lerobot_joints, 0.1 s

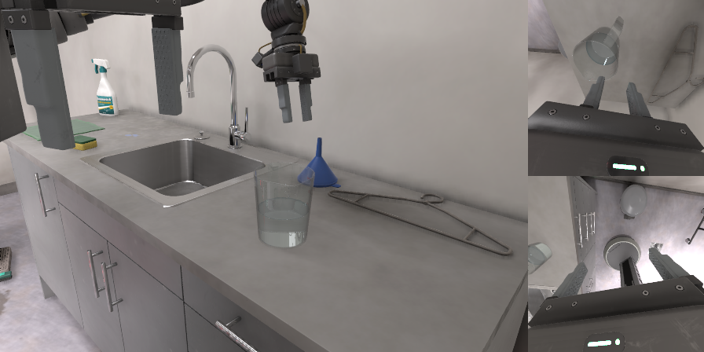R joints 145 28 -129 115 -63 39 -165, 460 -241 1254, 0 0 -100, -42 -91 0, 110. L joints 108 30 -105 74 -70 24 83, 647 226 1152, 12 -29 -95, 84 54 -6, 40. Torso joints 831. Camera 566 -544 1317, 2 93 -36, 100 -2 1
{"right_j1.pos": 144.7, "right_j2.pos": 28.1, "right_j3.pos": -129.1, "right_j4.pos": 114.7, "right_j5.pos": -62.5, "right_j6.pos": 38.9, "right_j7.pos": -165.4, "right_grip.pos": 100, "left_j1.pos": 108.4, "left_j2.pos": 29.7, "left_j3.pos": -105.4, "left_j4.pos": 74.5, "left_j5.pos": -70.4, "left_j6.pos": 23.6, "left_j7.pos": 82.6, "left_grip.pos": 36, "t1.pos": 831.2}

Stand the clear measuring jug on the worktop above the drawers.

{"right_j1.pos": 144.8, "right_j2.pos": 28.1, "right_j3.pos": -129.1, "right_j4.pos": 114.6, "right_j5.pos": -62.6, "right_j6.pos": 39.0, "right_j7.pos": -165.5, "right_grip.pos": 100, "left_j1.pos": 108.7, "left_j2.pos": 29.7, "left_j3.pos": -105.6, "left_j4.pos": 74.3, "left_j5.pos": -70.6, "left_j6.pos": 24.1, "left_j7.pos": 82.4, "left_grip.pos": 36, "t1.pos": 830.8}
